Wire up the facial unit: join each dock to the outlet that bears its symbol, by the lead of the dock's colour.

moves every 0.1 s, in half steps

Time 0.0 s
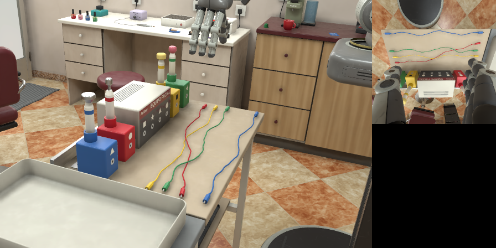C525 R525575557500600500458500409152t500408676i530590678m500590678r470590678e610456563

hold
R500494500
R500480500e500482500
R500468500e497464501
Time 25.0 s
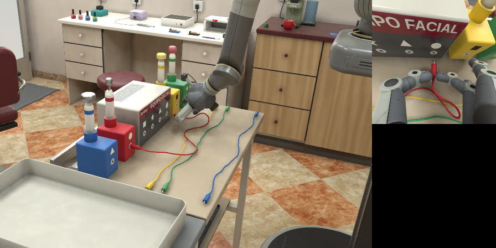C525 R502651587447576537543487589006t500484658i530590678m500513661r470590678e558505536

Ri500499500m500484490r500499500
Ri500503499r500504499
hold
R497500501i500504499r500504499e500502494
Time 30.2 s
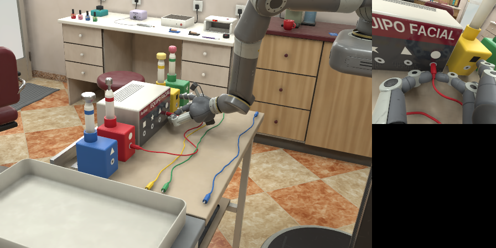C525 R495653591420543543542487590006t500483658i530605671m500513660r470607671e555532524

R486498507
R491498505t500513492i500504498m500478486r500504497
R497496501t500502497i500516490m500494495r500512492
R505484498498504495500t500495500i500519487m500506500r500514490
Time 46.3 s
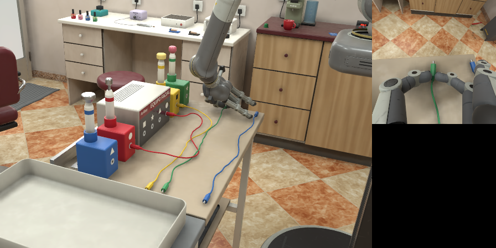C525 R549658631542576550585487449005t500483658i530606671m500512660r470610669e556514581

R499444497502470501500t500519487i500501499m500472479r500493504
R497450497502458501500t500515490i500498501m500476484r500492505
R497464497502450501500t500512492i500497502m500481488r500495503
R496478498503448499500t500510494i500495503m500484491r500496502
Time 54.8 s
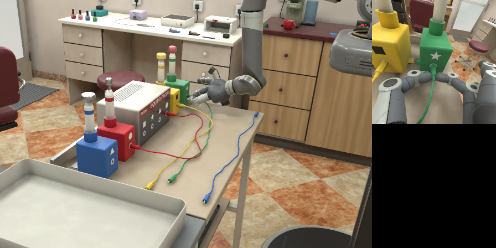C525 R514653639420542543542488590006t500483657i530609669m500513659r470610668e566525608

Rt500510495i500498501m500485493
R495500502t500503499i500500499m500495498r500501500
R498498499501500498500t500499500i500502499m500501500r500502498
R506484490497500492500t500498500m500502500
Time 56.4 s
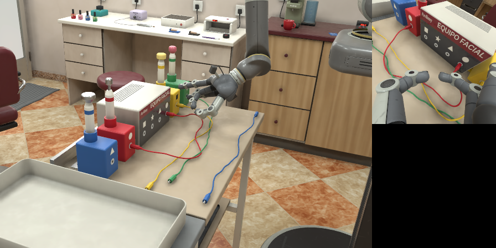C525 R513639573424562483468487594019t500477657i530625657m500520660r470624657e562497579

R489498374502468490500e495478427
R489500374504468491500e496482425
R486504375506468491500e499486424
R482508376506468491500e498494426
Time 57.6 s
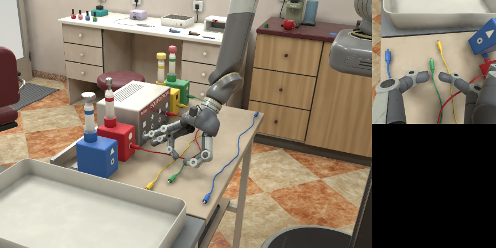C525 R502651503454576454420488559019t500477657i530625657m500520660r470624657e558502541

R498504495
hold
hold
hold
hold
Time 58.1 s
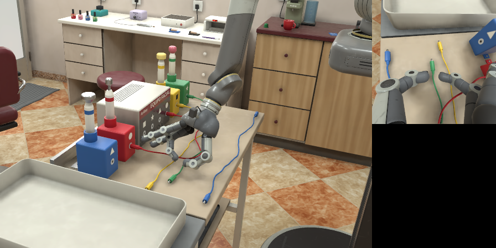C525 R502651502454576454420487559019t500477657i530625657m500520660r470624657e558503541

R491514490500502500500e498514484
R484528481500504500500e493532475
R484536481e490538481
R490536487500502500500t500504500m500496500e491536485
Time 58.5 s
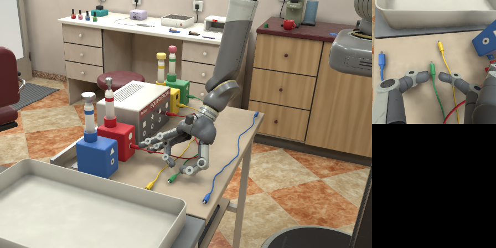C525 R499656499453576455421487560019t500477657i530625657m500520660r470624657e556508538

R495530496t500505500m500495500
R496522498m500495500
R500512500t500504501m500495500
R500504500m500495500
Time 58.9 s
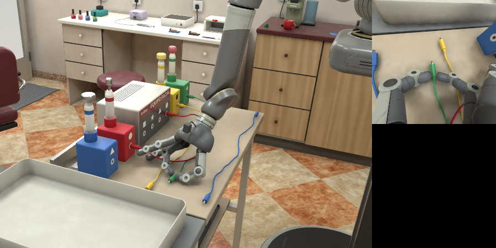C525 R498661498453576455421488561010t500482657i530625657m500516660r470624657e555513537

Rt500503501m500495500
Rt500502498m500493496r500499501
Rt500511493i500496503m500480487r500496504
R500504500t500519488i500493506m500470478r500493506
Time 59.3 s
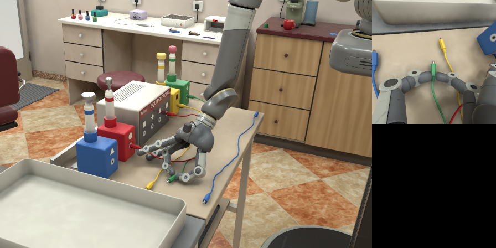C525 R498661499453576455421488561006t500483657i530624658m500513660r470624657e555513537

Rt500521487i500493506m500468476r500493506
Rt500521486i500492506r500492506
Rt500521486i500492506m500467475r500492506
Ri500492506r500492506
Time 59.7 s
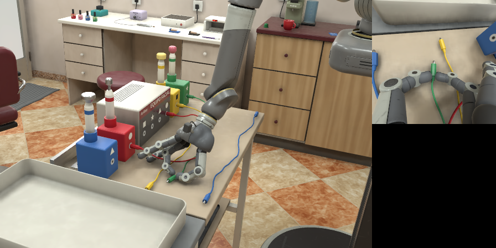C525 R498661499453576455422487561006t500483658i530615665m500513660r470619662e555513536

R500502500i500492505r500492506
R502490501498502499500t500522485i500492505m500466474r500492506
R503472503497504501500
R504448510494512504500i500493504r500492505
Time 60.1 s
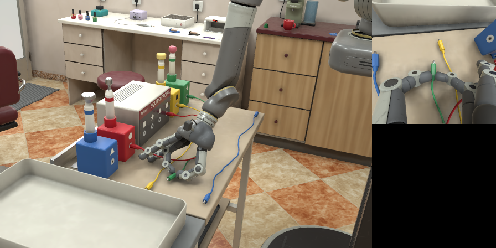C525 R499658499452576456423487562005t500483658i530605671m500512661r470612667e556510536

R506434522490524509500t500520487i500493504m500469478r500492505e517450500
R509440532486536514500t500517489i500491504m500474482r500492505e516462492
R510452539486544518500t500514492i500493503m500478486r500492505e511480489
R511464548490548520500t500516490m500475483r500491504e506494485
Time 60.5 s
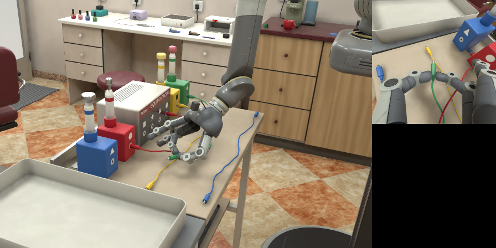C525 R500645506435566464442487580005t500483659i530596676m500512661r470603673e559501535

R512474555493550517500t500518488i500497501m500472480r500495503e504500484
R516484563497554514500t500520486m500470477r500496502e503506482
R517490570501556509500t500522485i500499500m500467474r500497501e504508474
R519496575503554503500t500523484m500466473r500499500e506504474
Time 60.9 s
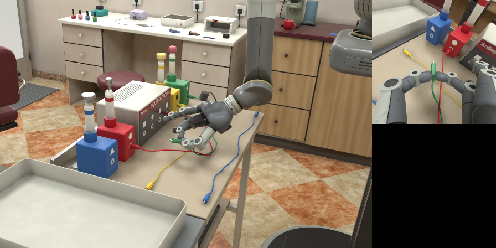C525 R502641518420559487474486595005t500483659i530593677m500512661r470597676e560501532

R518502578503554499500r500499500e506500479
R512510583502556494500i500501500r500499500
R500514584502554490500
R480524587500550485500
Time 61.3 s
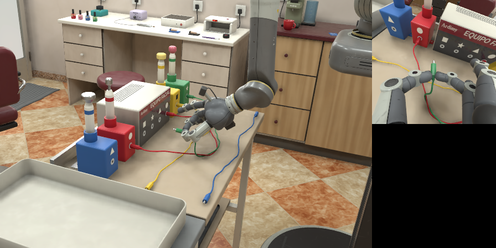C525 R505642538425562523517484597005t500484659i530594676m500512661r470594676e561501529

R462530588497546481500
R451532577496536479500
R448528559495526481500
R456522538495516487500
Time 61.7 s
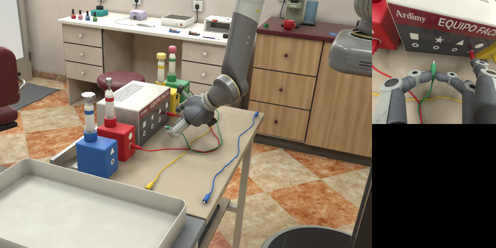C525 R497648554441571539540483590005t500484659i530594677m500512661r470594676e559504535

R468514526496508490500
R482508512496504494500
Rt500521485m500467474
Rt500518488i500496501m500471479r500496502
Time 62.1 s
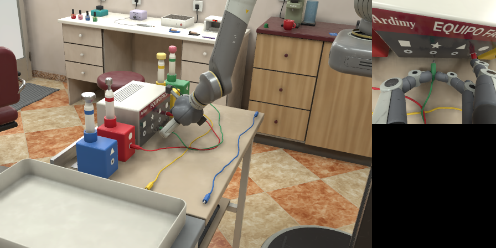C525 R491651558449576540544483588005t500484659i530594677m500512661r470594676e557505537

Rt500515490i500494502m500476484r500493503
Rt500512493m500481488r500494502
Ri500499500r500499500
Ri500503499r500503499
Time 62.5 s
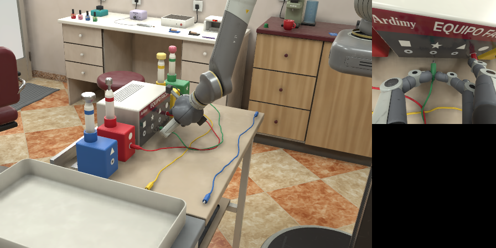C525 R491651558448576540544483588005t500484659i530589678m500512661r470588679e557505537

Rr500505498
R498500504
R486500507500498500500i500502499r500503499
R476498512
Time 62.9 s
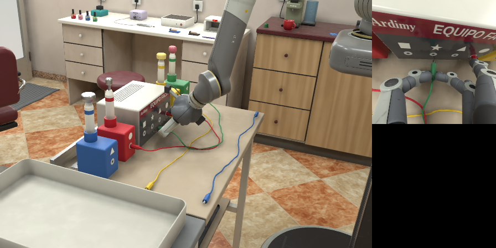C525 R489651559448576540544483588005t500483659i530593677m500512661r470594677e557506538

R476498512
R484500507
R490500504
R492498503
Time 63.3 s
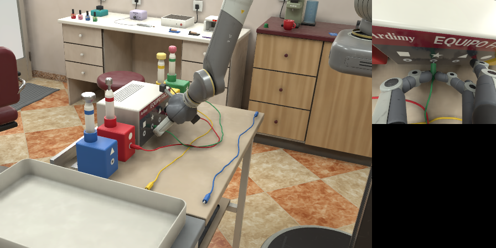C525 R486651561448576540544483588005t500483659i530593677m500512661r470594677e557507539

R496500505
R495500507502502501500t500514491i500501500m500478486
R493498508t500516490m500475483
R493498508500502500500t500518488m500472480
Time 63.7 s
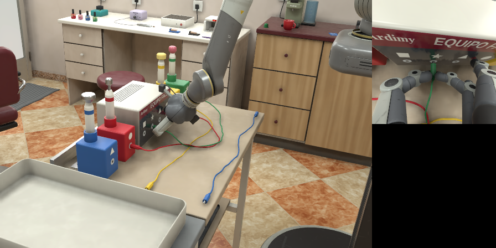C525 R485651561448576541544483588005t500483659i530594676m500512661r470594677e557507539

R490498509t500520486m500469477
R490498509t500522485m500467474
Rt500523484m500466473
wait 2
R495498507t500512493m500480488
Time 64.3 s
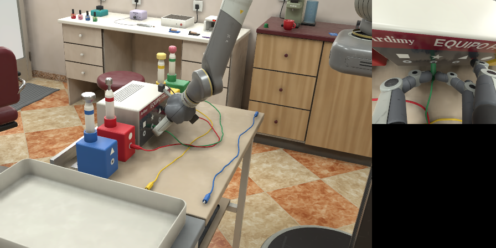C525 R485651561449576540544483588005t500484659i530594676m500512661r470594677e556507539

R498500506503500503500t500500501m500499500
R500502504511500511500t500498500m500501500
R500504504520498519500t500497500m500503500
R504506500523496522500t500496499m500505500
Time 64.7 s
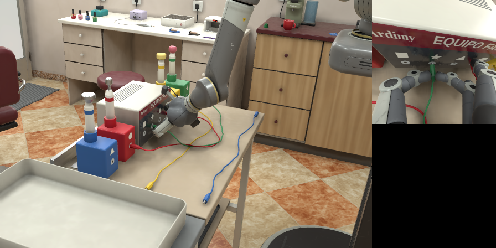C525 R485651562443568545545480587007t500482659i530594676m500513661r470594677e556511535

R505508498524494525500t500494499i500509496m500507500r500509496
R505508498524492525500t500496499i500517491m500505499r500517491
R505508498525492523500t500498499i500517490r500517491
R504506500525492523500t500501500i500516490m500501499r500516489
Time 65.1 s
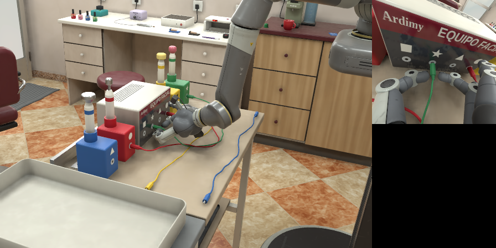C525 R485653562429546553544471585018t500477658i530610668m500519661r470609669e557523524

R504506500523492522500t500502500i500514490r500514489
R504504500515496515500i500512491r500514489
Rr500517485
Rr500511490
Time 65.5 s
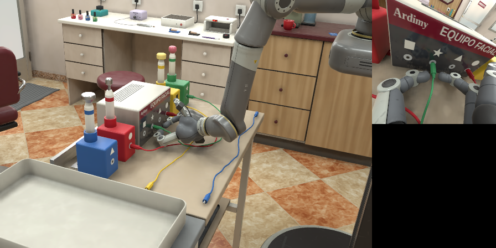C525 R486653562424534555545467583016t500479658i530622659m500519660r470626656e558533517

Ri500502498r500502498
Rm500499500
R500500500i500503497
Rr500500499
hold
Rt500504500i500503497m500496500r500500499
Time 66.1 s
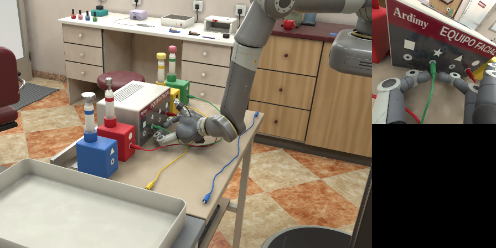C525 R486653562424534555545467583015t500479658i530622659m500518660r470621660e558533517

R499500502498496499500t500505500m500495500
R499500502498494499500m500495500
R501498503497496501500t500504500i500503497m500495500
R500498500498498499500t500499500m500495500
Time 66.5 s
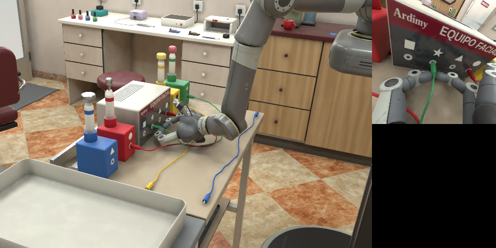C525 R486653562422535552542469585006t500483659i530621660m500513661r470620661e558532518

R497496503498498495500t500503498i500503497m500494497r500504496
R494496504497498490500t500511493i500500499m500482489r500501499
R487496505497500492500t500510494i500498502m500486491r500499501
R482496508t500511494i500498502m500485491r500499501
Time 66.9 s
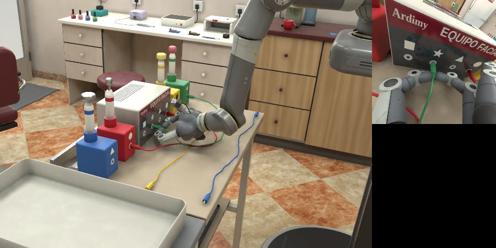C525 R486653562424540551541468586006t500483658i530618663m500512660r470618663e557528520

R477496510i500499501m500484491r500499501
R476498512t500511494i500499501m500483490r500499501
Ri500498501m500482490r500498501
R484498508
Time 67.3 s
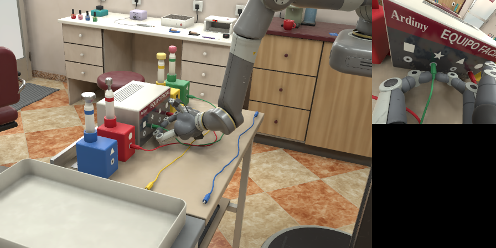C525 R484653562424541551540468586006t500483658i530616665m500513660r470617664e557528521

Rt500512493i500499501m500481489r500498501
Rt500513493i500495503m500480488r500494504
Rm500479488r500492505
Ri500497502r500492505
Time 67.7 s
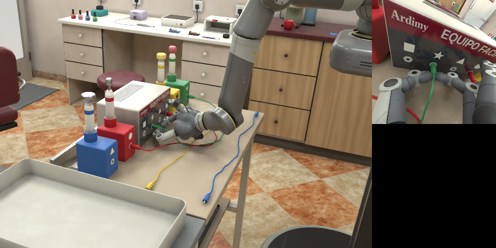C525 R484653562424541551540468586006t500483657i530611668m500513660r470612667e557528521

Rt500514492i500495503m500478487r500493505
Ri500495503r500495503
R491498505t500509495i500499500m500485491r500501499
R497500503t500500498i500511492m500498497r500511492
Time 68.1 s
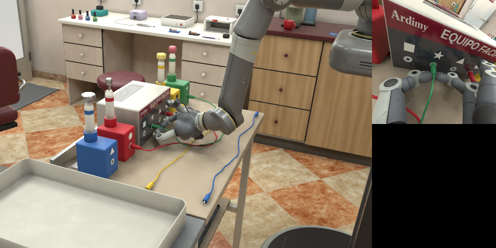C525 R484653562424540551540468586006t500483658i530608669m500513660r470608669e557528520

R502500501t500493500i500517488m500508500r500515489
R505498498t500492501i500515489m500510501r500514490
R505486493497502492500t500492502m500510502r500513490
R506472485493500486500t500496501m500505501r500507494
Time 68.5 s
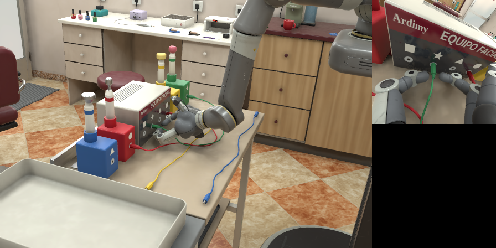C525 R485652561425542551540468586021t500477658i530624658m500521660r470624658e557526521

R516460466490492483500t500499500m500501500r500501499
R532456444488482482500e517406518
R531458430490468487500r500501499e515420521
R521468428491458494500
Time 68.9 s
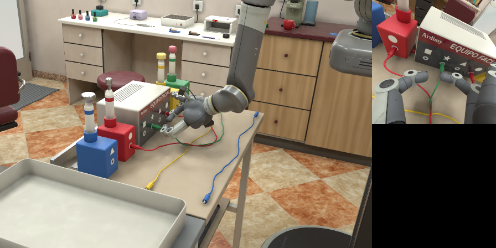C525 R491642548423555533520471594023t500476658i530625657m500522660r470623659e560508524

R512478423489452495500r500503497
R505484413490450494500
R502490406491452490500
R498492400493452486500
